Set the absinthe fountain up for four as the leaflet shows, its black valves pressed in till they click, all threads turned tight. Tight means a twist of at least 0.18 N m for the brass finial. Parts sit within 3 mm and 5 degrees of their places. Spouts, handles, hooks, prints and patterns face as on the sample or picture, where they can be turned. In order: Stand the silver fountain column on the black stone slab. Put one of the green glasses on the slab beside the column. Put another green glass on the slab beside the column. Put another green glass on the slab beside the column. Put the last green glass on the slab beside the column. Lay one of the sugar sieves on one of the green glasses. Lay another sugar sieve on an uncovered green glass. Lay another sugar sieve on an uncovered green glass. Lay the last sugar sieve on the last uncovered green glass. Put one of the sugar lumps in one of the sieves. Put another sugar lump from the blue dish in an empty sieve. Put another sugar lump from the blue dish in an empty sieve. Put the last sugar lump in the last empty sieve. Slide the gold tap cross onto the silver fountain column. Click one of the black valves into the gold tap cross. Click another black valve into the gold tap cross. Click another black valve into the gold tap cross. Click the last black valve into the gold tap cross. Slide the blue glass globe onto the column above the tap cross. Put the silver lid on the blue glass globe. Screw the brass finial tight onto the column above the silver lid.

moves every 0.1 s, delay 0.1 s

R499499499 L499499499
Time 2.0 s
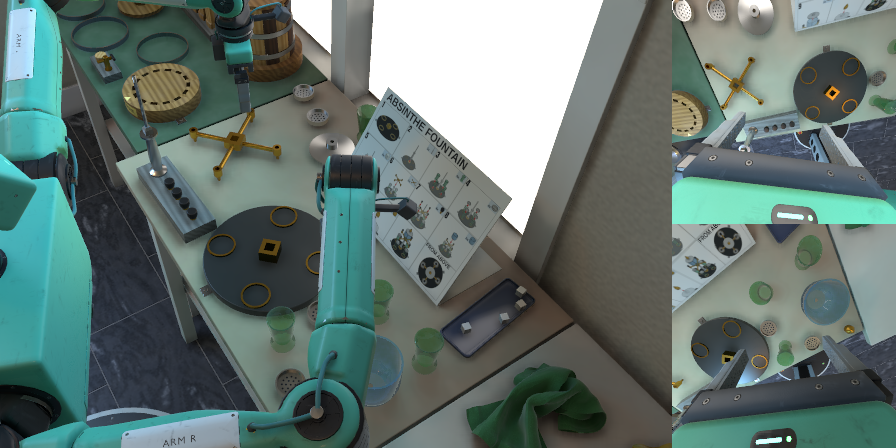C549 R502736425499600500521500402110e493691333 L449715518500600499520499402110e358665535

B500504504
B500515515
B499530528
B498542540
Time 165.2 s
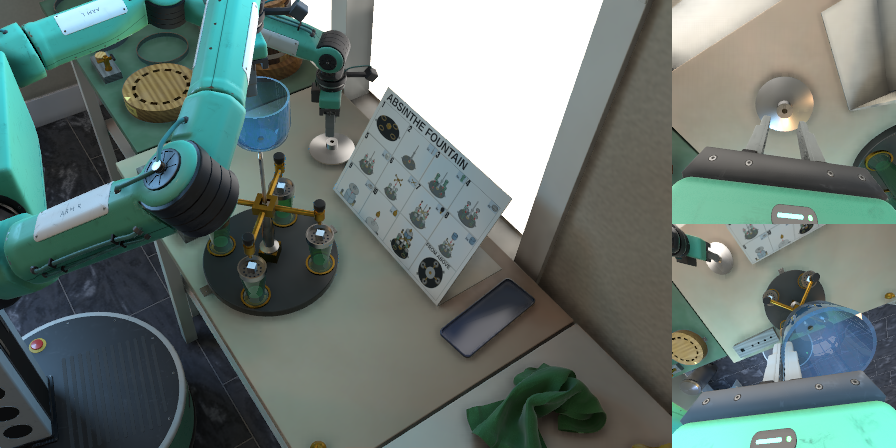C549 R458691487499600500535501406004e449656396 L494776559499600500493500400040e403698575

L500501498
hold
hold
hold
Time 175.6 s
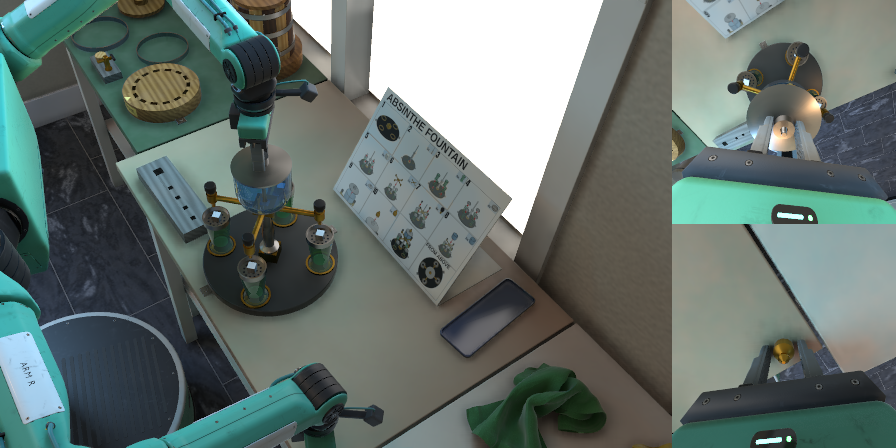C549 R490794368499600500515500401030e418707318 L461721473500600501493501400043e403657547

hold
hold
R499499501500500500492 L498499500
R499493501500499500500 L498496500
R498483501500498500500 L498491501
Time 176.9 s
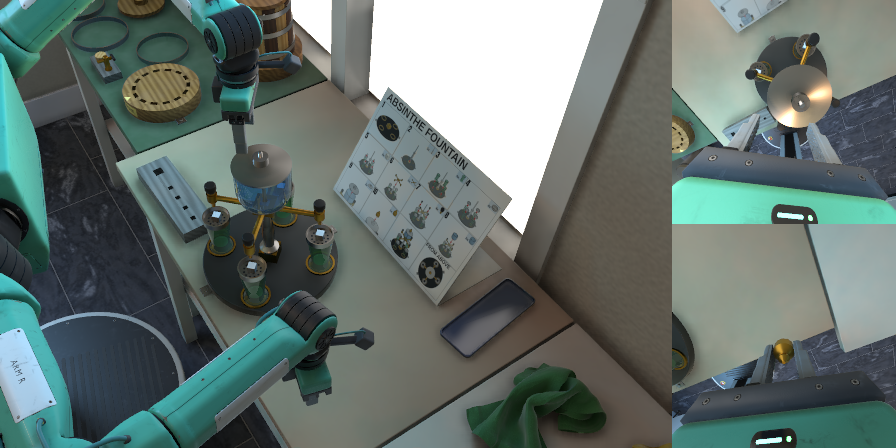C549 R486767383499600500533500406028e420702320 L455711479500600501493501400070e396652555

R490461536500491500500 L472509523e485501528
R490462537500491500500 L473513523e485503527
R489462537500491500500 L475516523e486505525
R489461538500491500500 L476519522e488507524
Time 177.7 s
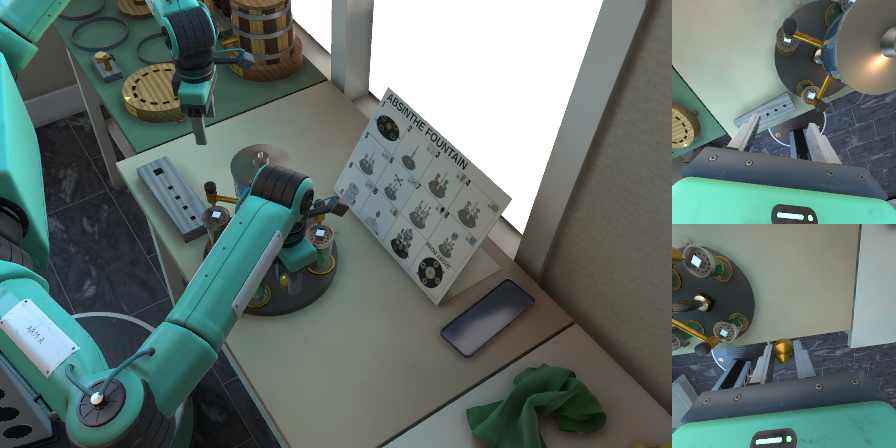C549 R477732418500600499559500419028e435687335 L431725499500600501493501400070e382654578

R489466541500491500500 L481528517500500500500
R489467542500491500500 L481529517
R488469543500491500500e516478536 L482528516
R487471544501491500500e514477538 L482528515
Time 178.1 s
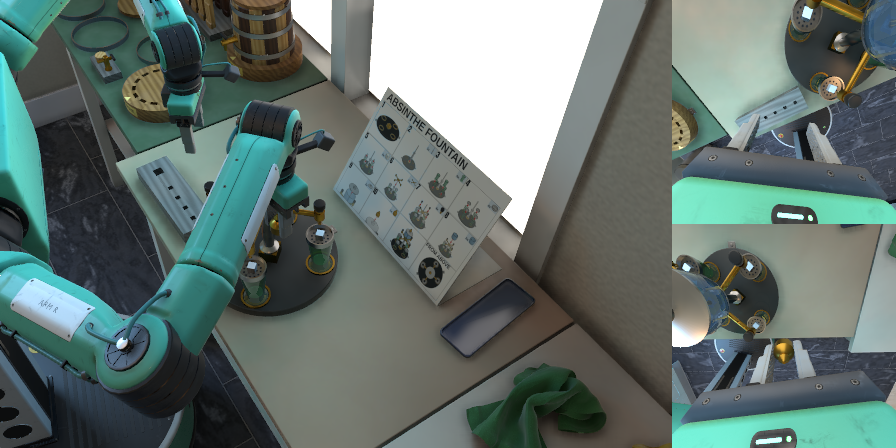C549 R472717435500600499570500428028e443678349 L423737507500600501493501400070e378660586

R487476546501491500500e514480540 L484526513
R487484548500491500500e514484543 L487524510
R487491549500492500500e513488544 L492520507
R487496547500495500500e511491543 L496515504
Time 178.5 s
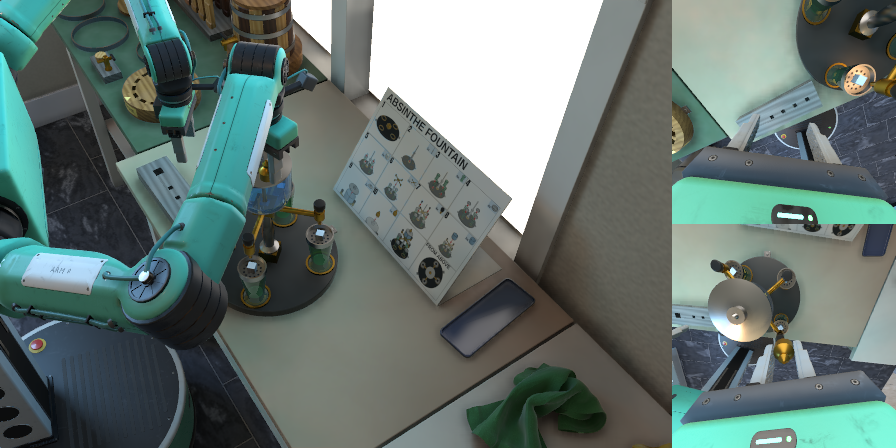C549 R467707456499600499579500439028e449669367 L417749512500600501493501400070e376665591

R489501539501497500500e509495536 L498509501
R492506527e507500525 L498503499
R495507515500489500500e506504515
R497503505500470500500e505507508
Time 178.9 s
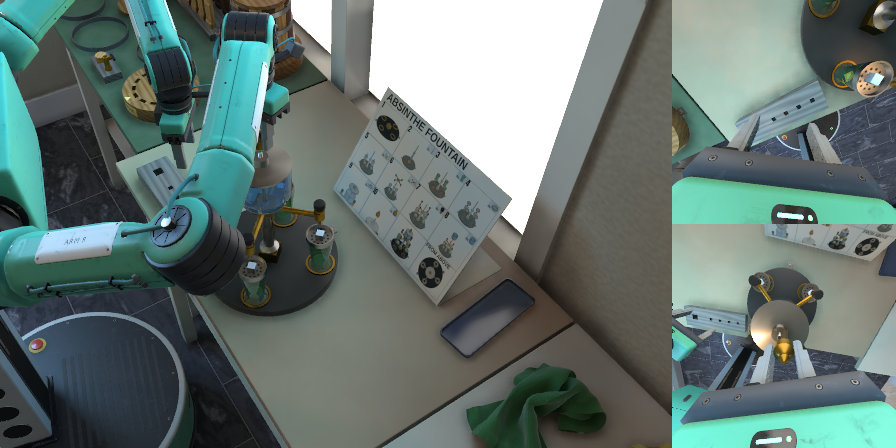C549 R462708473499600500582500443028e452666382 L416754514500600501493501400070e376667592

R499500500501467500500
R499499499501483499500
R499499499500496499500
hold
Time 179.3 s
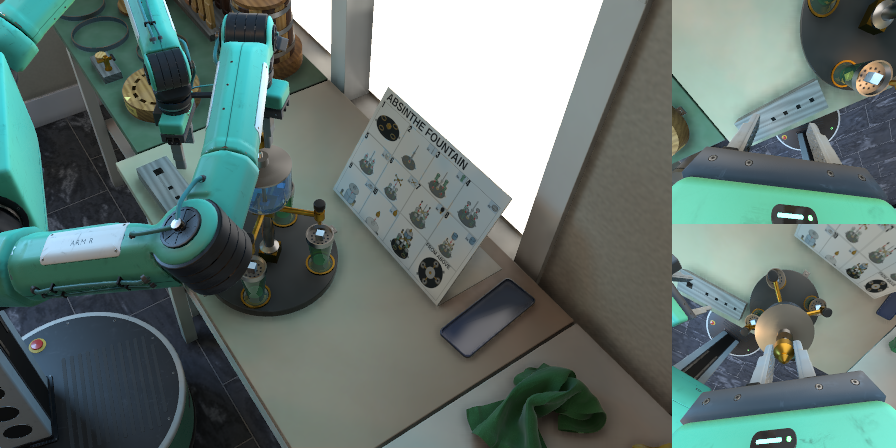C549 R462709475499600500597501476028e454668383 L416754513500600501493501400070e376667592

hold
hold
hold
R499499498 L500500499
hold
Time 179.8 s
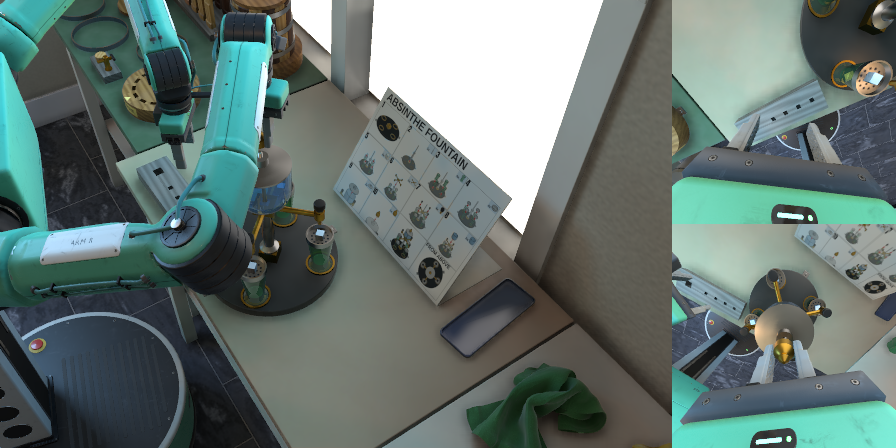C549 R462709475500600500597500477028e454668383 L416754513500600501493501400070e376667592

hold
hold
R499504500
R499509499499500500500
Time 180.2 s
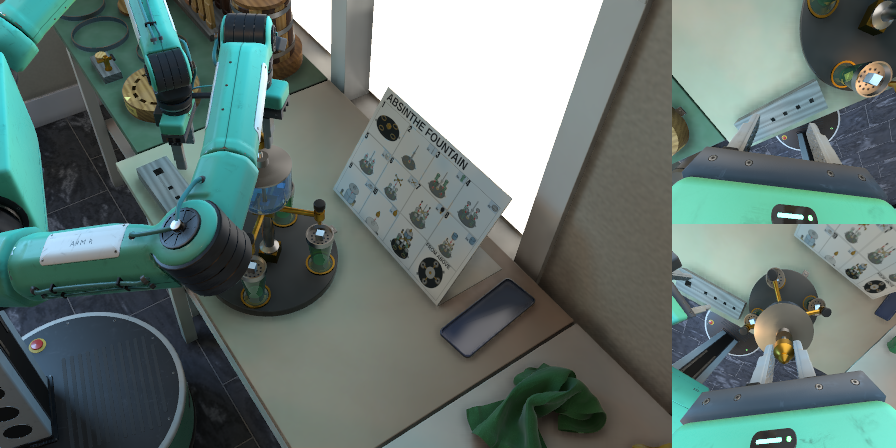C549 R462709474500600500597500476028e454668383 L416754513500600501493501400070e377667592

R499510499
R499509500
R499509500
R499508500500504500500
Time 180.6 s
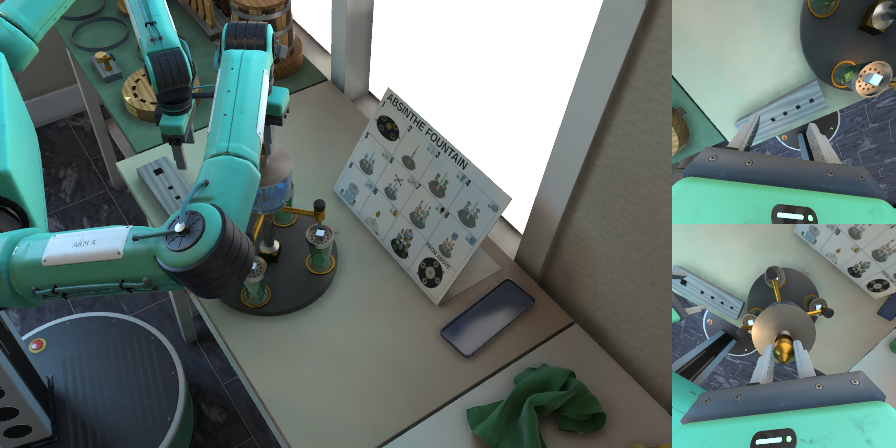C549 R462713474500600499597500476028e454670383 L416754513500600501493501400070e377667592

R499504500500523500500
R499501499500543500500e496491500
R499501500500551500500
R498501500500553500500
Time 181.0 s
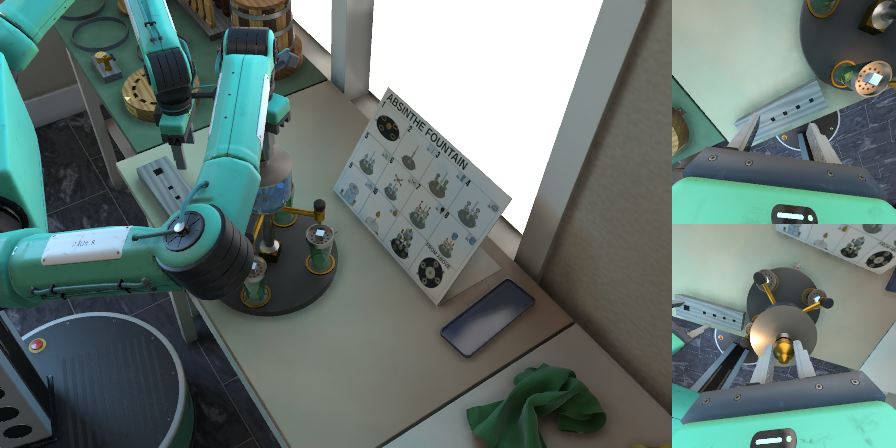C549 R462715474499600499584500446028e454669382 L416754513500600501493501400070e377667592

R499501500500554499500e495487501
R499501500500554499500
R499501500500554500500e494487502
R499501500500554500500
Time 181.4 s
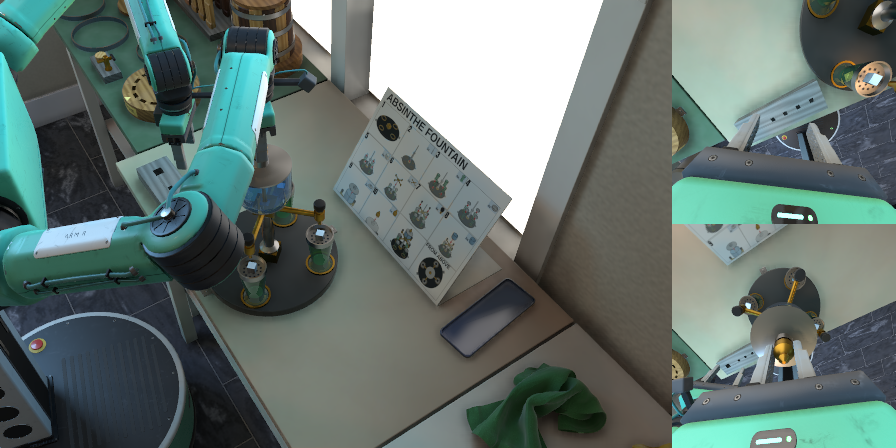C549 R462715474499600499519500402028e451664382 L416754513500600501493501400070e377667592

R499501500500554499500
R499501500500554499500e493486503
R499501500500554500500
R499501500500554499500e491484505
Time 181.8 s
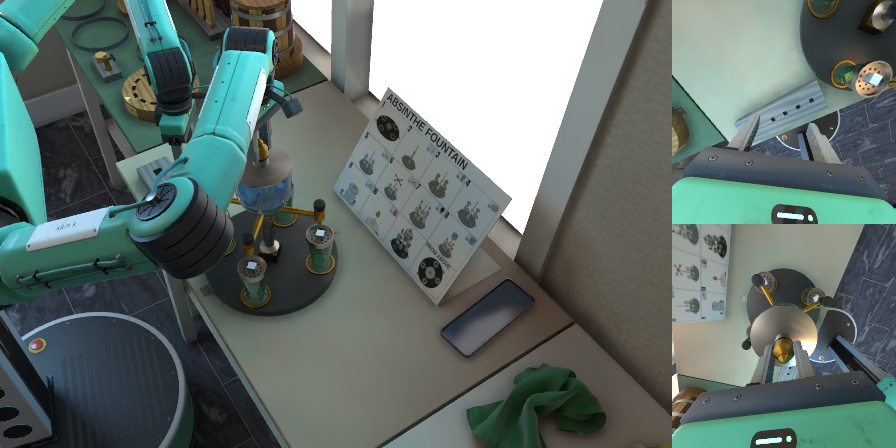C549 R462715474499600499441499419027e448658383 L416754513500600501493501400070e377667592

R499501500500553499500
R500501500500553499500e491484505
R500501500500554499500
R500501499500554499500e489484507
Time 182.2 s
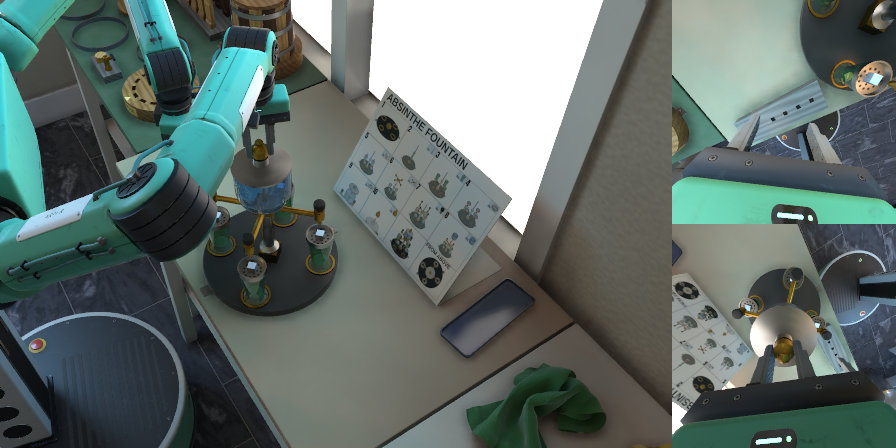C549 R462715475499600499403499477027e444650384 L416754513500600501493501400070e377667592

R500501499500554499500
R500501499500554499500e488483509
R500501499499553499500
R500501499499553499500
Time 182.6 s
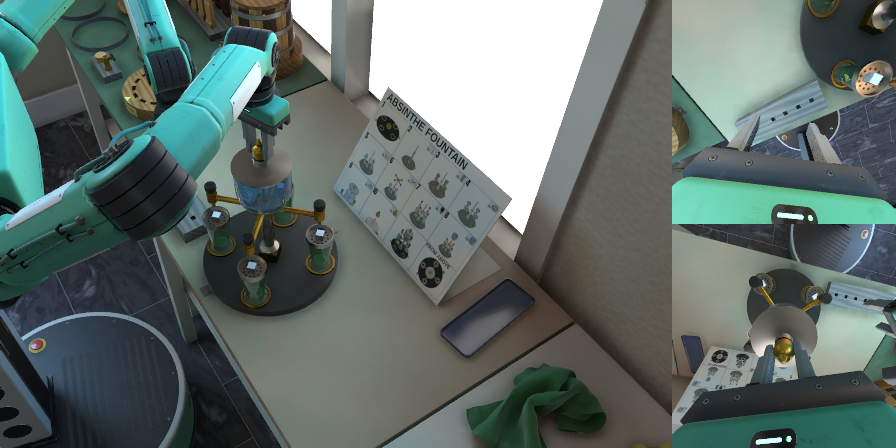C549 R462715474499600500423499564027e439643386 L416754513500600501493501400070e377667592

R500501499499554499500e493490507
R500501499499554499500e499498504
R500501499499553499500e499498504 L500499499
R499501499500553499500e500500503
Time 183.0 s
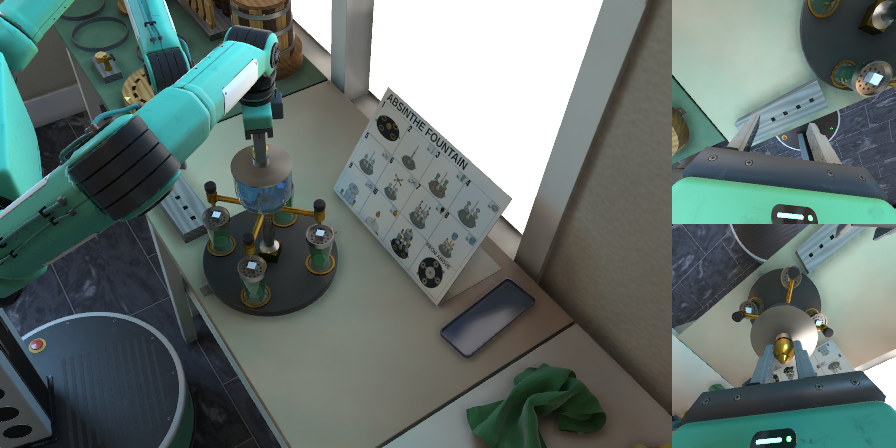C549 R462716474499600500493500600027e435639388 L416754513500600501493501400070e377667592

R499501499500554499500e503503501
R499501499500554500500e501500503
R499501499500553500500e501500503
R499501499499549499500e499498504
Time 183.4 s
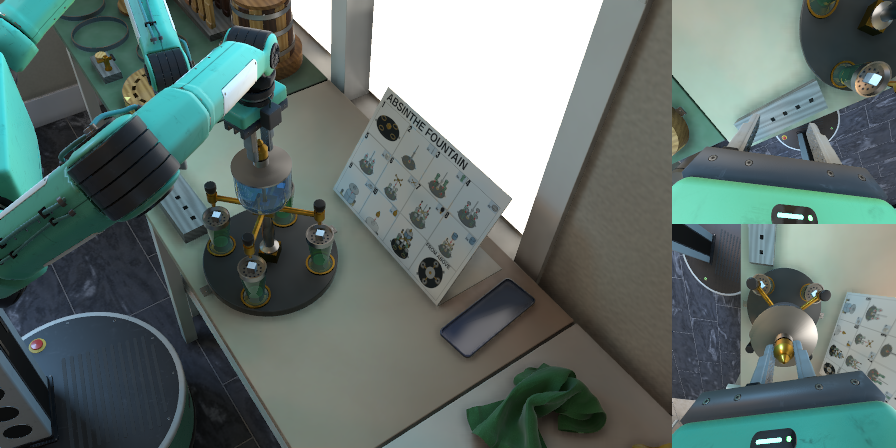C549 R462716474499600500568501573027e434638388 L416754513500600501493501400070e377667592

R499501499500531500500
R499501499500511500500
hold
hold
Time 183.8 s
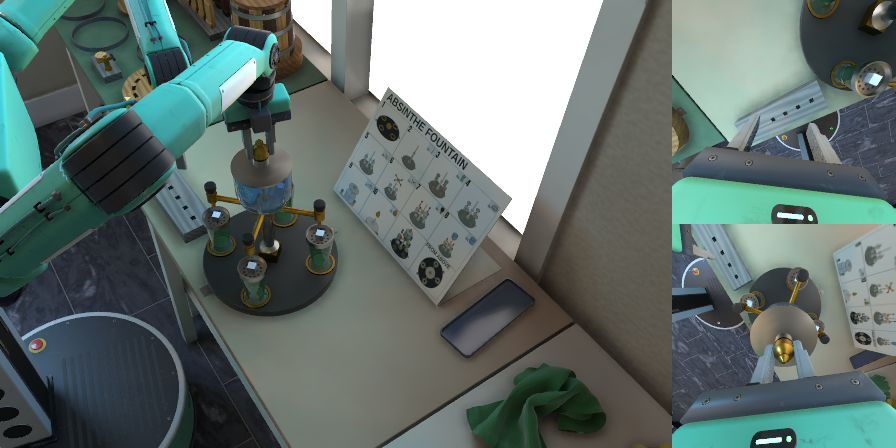C549 R462716474499600499594501534027e433637388 L416754513500600501493501400070e377667592

R499501499500500500517
hold
hold
hold
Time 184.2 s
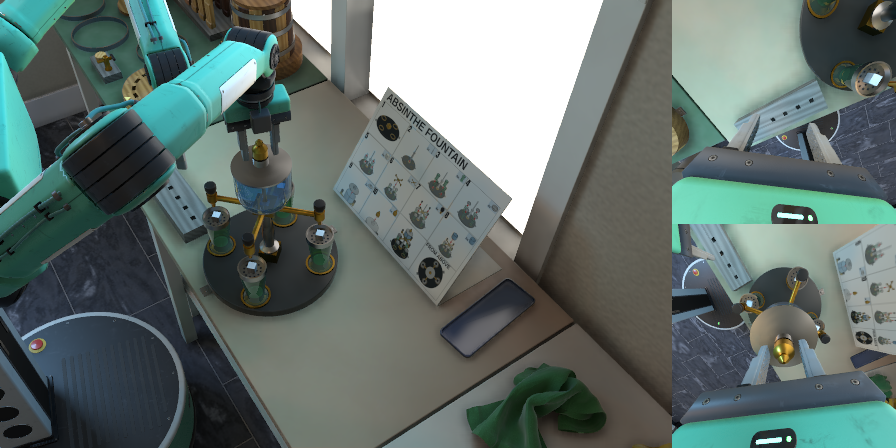C549 R462716474499600499594501533044e434637388 L416754513500600501493501400070e377667592

R499499500500495500500
R499499500500477500500
R499499500500457500500
R500499499500448500500
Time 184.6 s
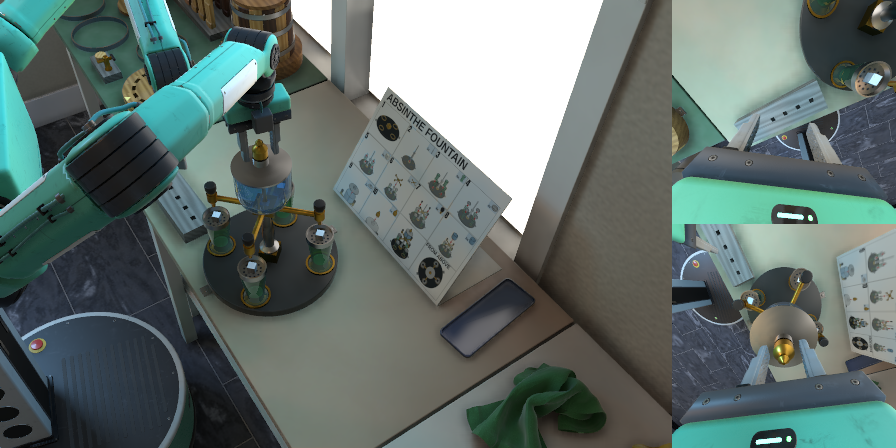C549 R462716474499600499588501547044e435639388 L416754513500600501493501400070e377667592

R500499499500446500500e514518495
R499499500500446500500
R498499500500446500500
R499500500500446500500
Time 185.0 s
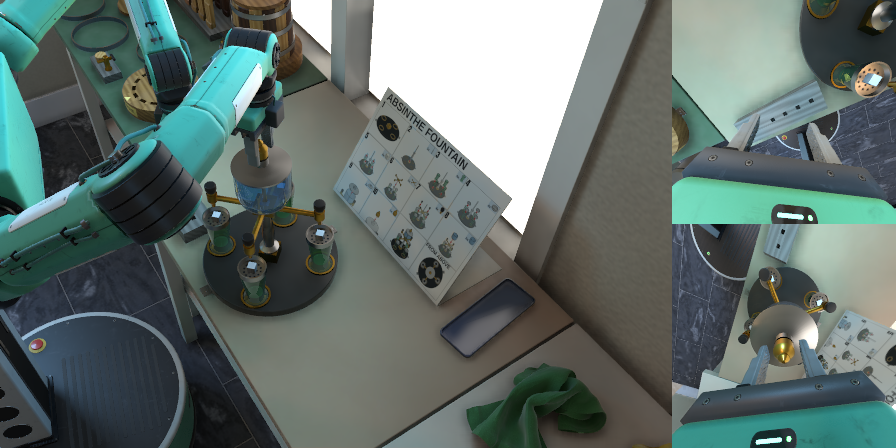C549 R462716474499600499527501596044e441646385 L416754513500600501493501400070e377667592

R499500500500447500500e511516499
R499499500500447500500
R498499500500446501500
R498500500500446501500e510516500
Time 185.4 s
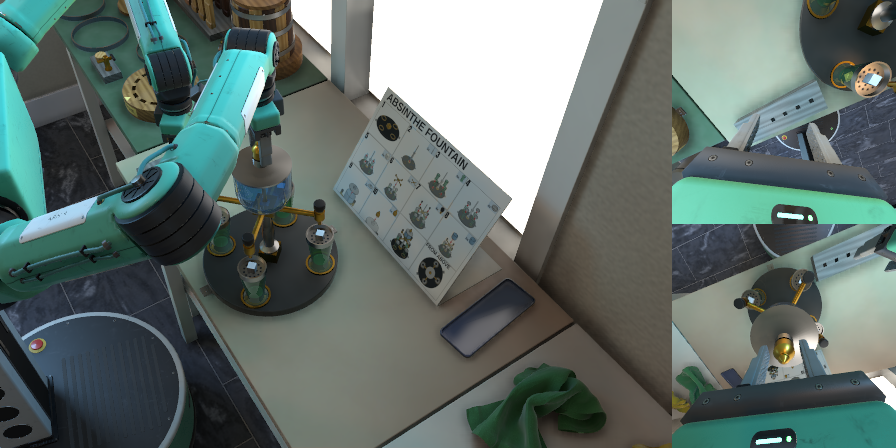C549 R462716474500600499448500586044e446654383 L416754513500600501493501400070e377667592

R499499500500446500500
R499499500500446500500
R498500500500447500500
R498499500500447500500e507514501
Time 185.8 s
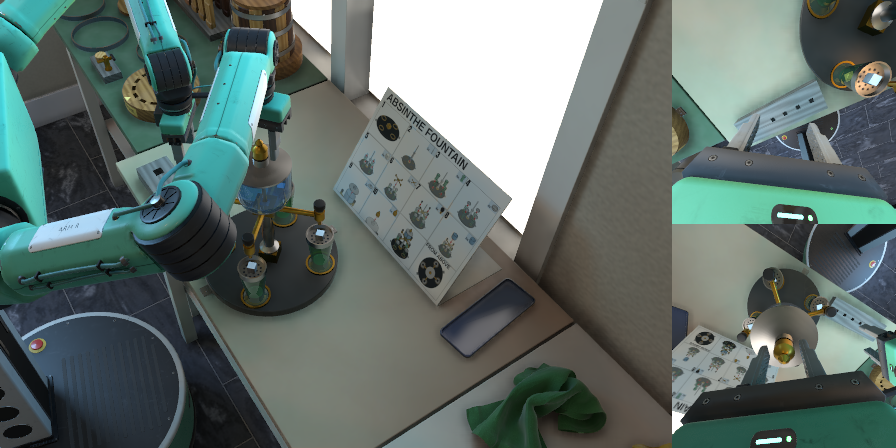C549 R462716475499600499402500520044e450661383 L416754513500600501493501400070e377667592

R499499500500446500500
R498499499500446501500e506512502
R498499499500446501500
R499499499500446500500
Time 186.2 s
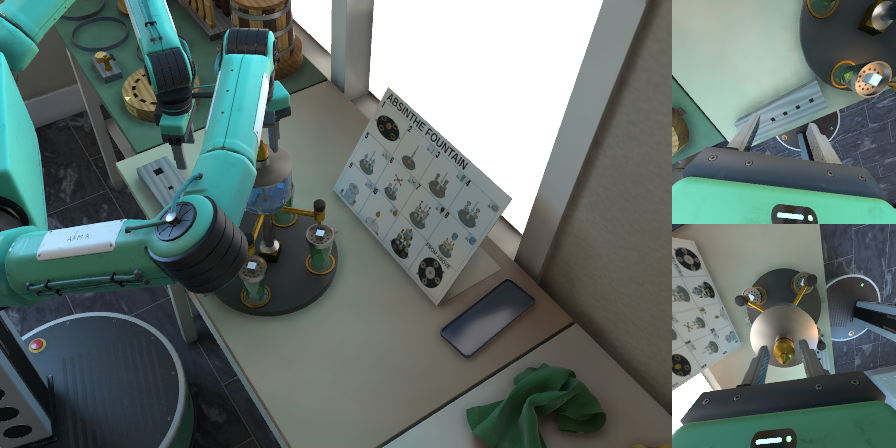C549 R462716475499600499418499442044e453667382 L416754513500600501493501400070e377667592

R499500500500446500500e506513503
R499499500499447500500
R498499500500447500500
R498500499500446501500e505513502
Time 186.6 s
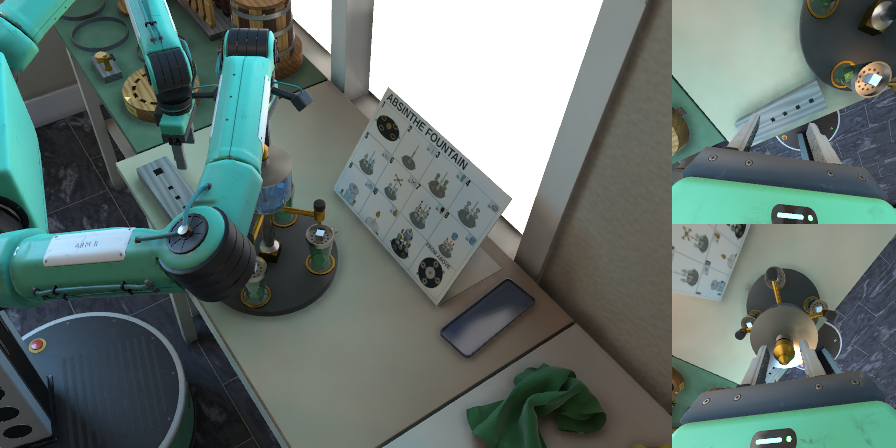C549 R462716474500600499487499401044e455672383 L416754513500600501493501400070e377667592

R499499499500446500500
R499499499500446500500
R499499500499446500500e504510504
R499499500499446500500
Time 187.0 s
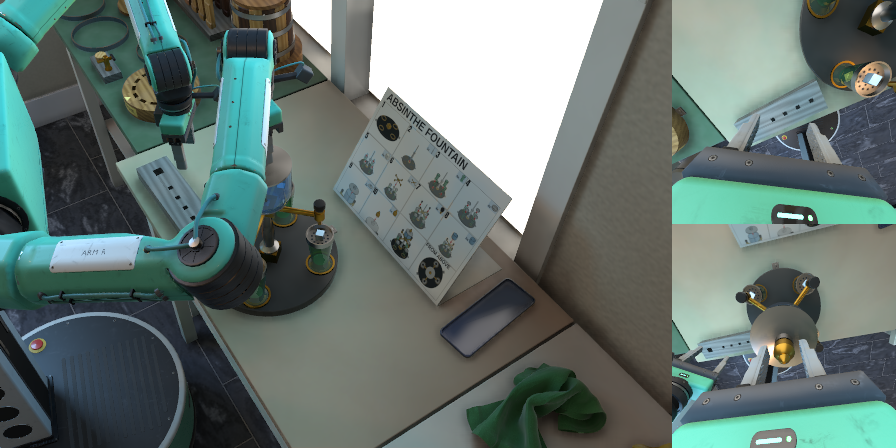C549 R462716474499600500564500423044e457678383 L416754513500600501493501400070e377667592

R499499500500450500500
R499500499500469501500
hold
R499499500500499500500
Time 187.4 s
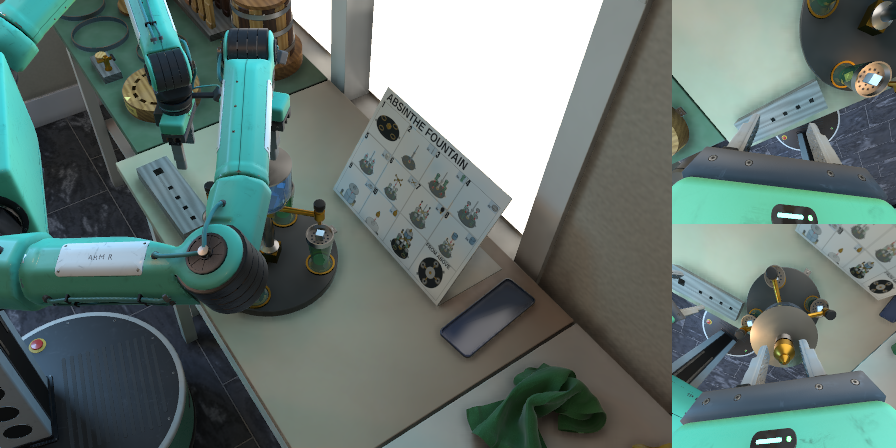C549 R462716474499600499598501479044e458681384 L416754513500600501493501400070e377667592

hold
R499499500500500499475
Re499497500
R498499499500500500500
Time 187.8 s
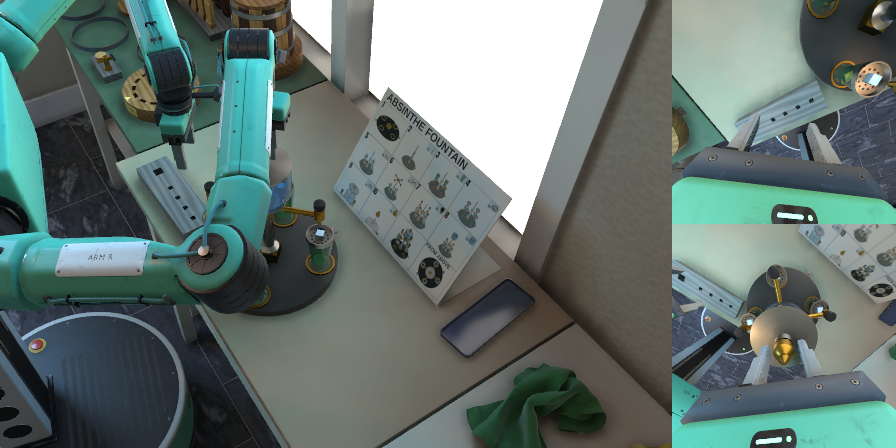C549 R462716474500600499598500481030e458681384 L416754513500600501493501400070e377667592

hold
R499499500500504500500
R499499500500523500500
R498499500500543500500
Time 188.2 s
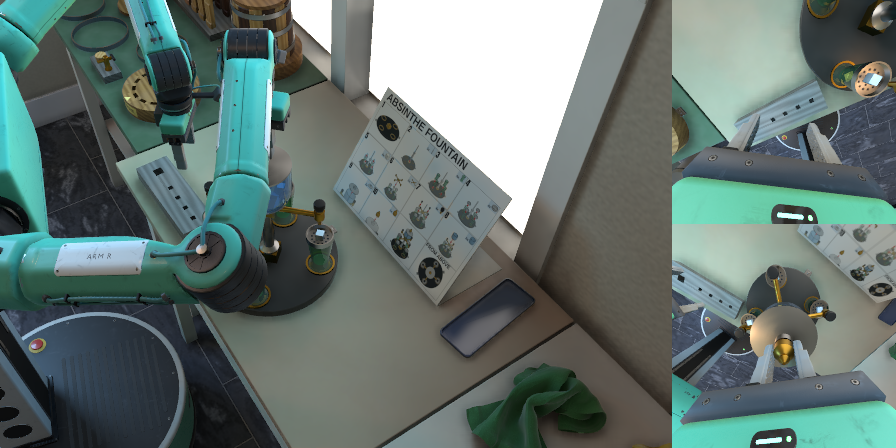C549 R462716474500600499598500478028e458680384 L416754513500600501493501400070e377667592

R498499500500552500500e497490499
R498499500500554499500
R499499500500554499500
R499500500500554499500e496489499
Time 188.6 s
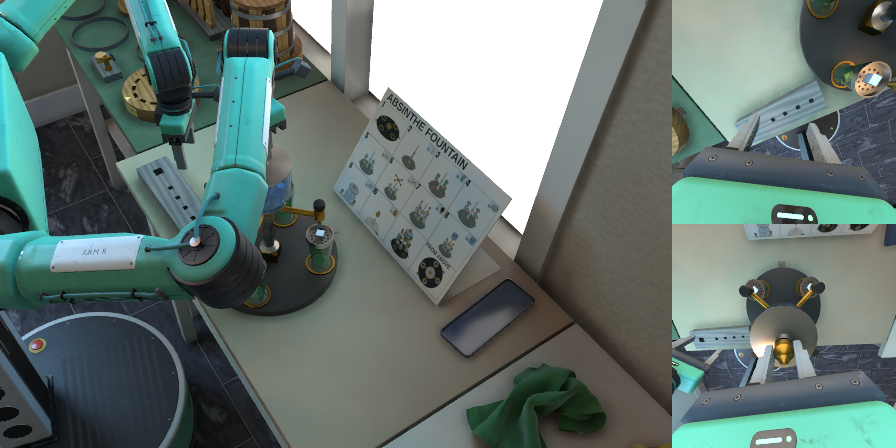C549 R462716474499600499558500419028e457676384 L416754513500600501493501400070e377667592

R499500500500554499500
R499500500500554499500
R499500500500554499500e496489500
R499500500500554499500
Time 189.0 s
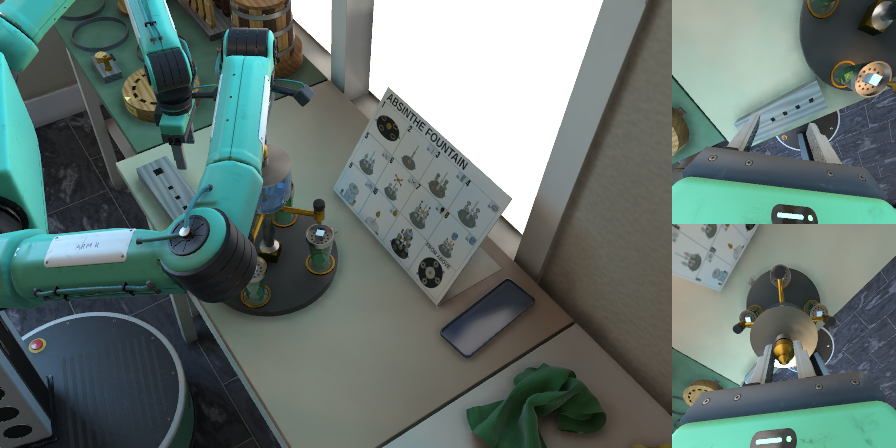C549 R462716474499600499490499400028e455672383 L416754513500600501493501400070e377667592

R499500500500554499500
R499500500500554500500e495488501
R500500500500554500500
R500500499500554499500
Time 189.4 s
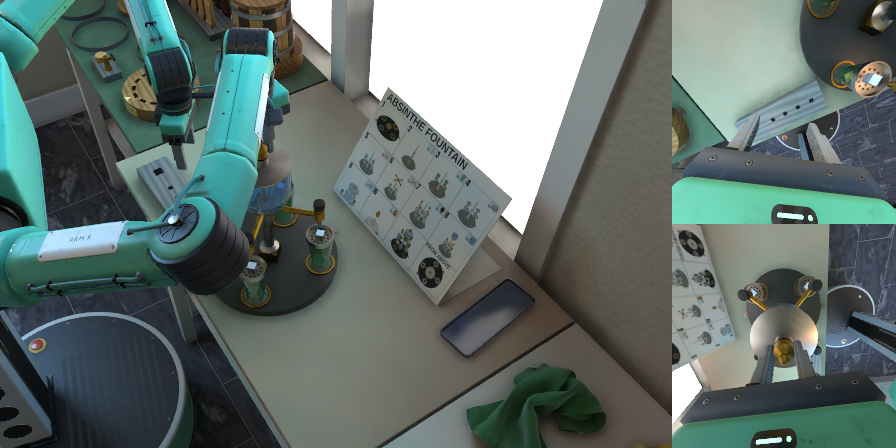C549 R462716475499600499415499448028e453666383 L416754513500600501493501400070e377667592

R499500499500554499500e494487502
R499499500500554499500
R500499500500554499500
R500499500500554499500e492485503
